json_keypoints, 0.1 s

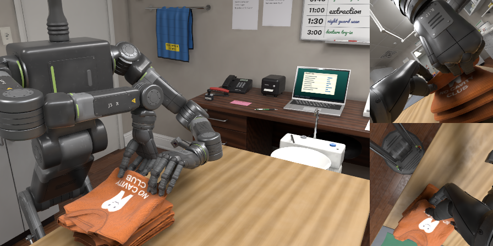R 380 -29 108, 11 -76 -64, -8 64 -77, 2, tips 15 34 125, 21 52 126, 4 51 127, -13 48 122, -27 49 110. L 487 -12 106, 11 -76 -64, -9 63 -77, 2, tips 15 -36 125, 20 -54 126, 7 -53 127, -13 -50 123, -28 -49 110. Base. Camera 1080 -443 543, -70 63 -34, 68 74 -2
{"right": {"points": [366.4, 62.1, 185.2, 380.5, -36.1, 116.7, 378.7, -22.0, 99.8], "thumb": [15.3, 34.4, 125.3], "index": [21.0, 52.2, 126.2], "middle": [4.2, 50.9, 127.4], "ring": [-12.6, 47.6, 121.8], "little": [-27.2, 48.9, 109.7]}, "left": {"points": [474.1, 79.3, 182.5, 486.1, -5.2, 97.3, 488.1, -19.2, 114.4], "thumb": [15.5, -36.4, 125.5], "index": [20.4, -54.0, 126.3], "middle": [7.0, -53.2, 126.5], "ring": [-12.8, -49.6, 122.6], "little": [-27.9, -49.3, 109.6]}, "base": [0.0, 0.0, 0.000]}

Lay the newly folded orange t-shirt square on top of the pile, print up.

{"right": {"points": [365.3, 67.0, 182.5, 379.1, -31.2, 114.2, 377.4, -18.6, 98.7], "thumb": [20.3, 74.3, 105.3], "index": [18.9, 29.2, 115.2], "middle": [4.9, 35.9, 119.8], "ring": [-12.3, 47.0, 121.6], "little": [-27.6, 49.2, 109.6]}, "left": {"points": [473.5, 85.1, 180.4, 485.6, -1.1, 97.1, 487.4, -13.6, 112.7], "thumb": [20.0, -77.6, 103.7], "index": [19.3, -30.8, 115.8], "middle": [5.0, -40.6, 120.0], "ring": [-12.3, -47.3, 121.6], "little": [-27.8, -49.6, 109.6]}, "base": [-0.1, -0.2, 0.000]}
